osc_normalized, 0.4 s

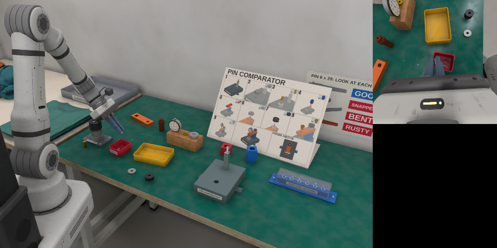R 392 -143 89, -9 -61 -78, -99 16 -1, 4. Camera -673 -610 746, 86 16 -49, 18 -98 0

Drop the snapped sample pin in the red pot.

[-0.141, 0.000, -0.128, 0.000, 0.000, 0.000, 1.00]
